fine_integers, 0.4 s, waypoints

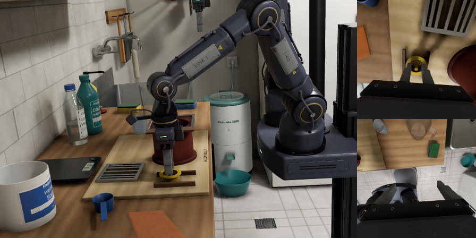R 366 -254 363, 0 0 -100, 0 -100 0, 110. L 465 419 51, 1 0 -100, 0 -100 0, 26. Base. Camera 339 1461 491, 8 -96 -28, -99 -6 -8
36602,-25368,36308,-31413,38,13,11000,46536,41851,5105,-31396,-5,-84,2605,0,0,0

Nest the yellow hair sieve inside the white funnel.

36595,-25372,36307,-31409,38,-3,11000,46528,41854,5215,-31404,73,-56,705,-3,-6,-4
